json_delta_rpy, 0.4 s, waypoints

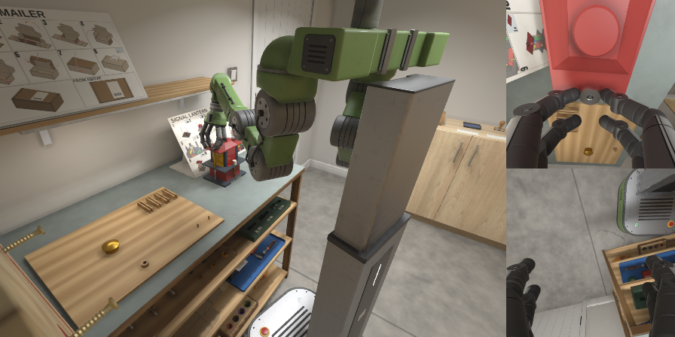R 164 -464 89, 0 0 -100, 0 100 0, 126, tips 18 -74 147, 18 74 147, -18 74 147, -18 -74 147. L 551 111 188, -9 27 -96, -95 -30 0, 23, tips 18 18 147, 18 -20 147, -18 -19 146, -18 19 146. Base. Camera -325 650 635, 66 -58 -48, -65 -76 3

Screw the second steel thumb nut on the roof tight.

{"right": {"position": {"x": 0.1, "y": -0.1, "z": 0.0}, "rotation": {"roll": -0.1, "pitch": 0.0, "yaw": 0.0}, "index": {"index_x": 0.0, "index_y": -0.1, "index_z": 0.0}, "middle": {"middle_x": 0.0, "middle_y": -0.1, "middle_z": 0.0}}, "left": {"position": {"x": 2.6, "y": 0.5, "z": -0.4}, "rotation": {"roll": 0.1, "pitch": 0.1, "yaw": -9.2}, "grip": 0.04, "thumb": {"thumb_x": 0.0, "thumb_y": -13.7, "thumb_z": -6.0}, "index": {"index_x": 0.0, "index_y": 19.2, "index_z": -7.6}, "middle": {"middle_x": 0.0, "middle_y": 17.5, "middle_z": -6.6}, "ring": {"ring_x": 0.0, "ring_y": -16.9, "ring_z": -6.6}}, "base": {"forward": -0.1, "left": 0.0, "turn_left": 0.0}}
